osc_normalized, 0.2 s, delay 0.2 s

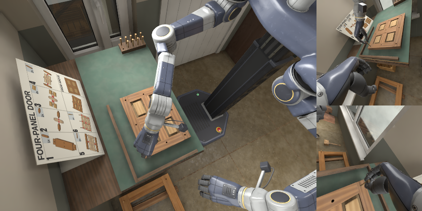R 595 168 103, 0 2 -100, 74 67 2, 0, tips 16 41 125, 24 58 126, 7 52 125, -10 41 61, -20 38 55. L 434 385 142, 0 0 -100, -71 70 0, 45, tips 14 -17 125, 21 -78 126, 4 -77 126, -13 -78 122, -28 -80 109. Base. Camera 657 256 825, -23 -32 -92, -90 42 8

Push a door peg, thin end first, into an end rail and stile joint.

[-0.004, -0.003, -0.030, -0.006, 0.004, 0.000, 1.00, 0.000, 0.000, 0.000, 0.000, 0.000, 0.000, 0.000, 0.000, 0.000, 0.000, 0.000, 0.000, 0.000, 0.000, 0.000, 0.000, 0.000, 0.000, 0.000, 0.000, 0.000, 0.07, 0.000, 0.000, 0.000, 0.000, 0.000, 0.000, 0.000, 0.000, 0.000, 0.000, 0.000, 0.000, 0.000, 0.000, 0.000, 0.000, 0.000, 0.000]
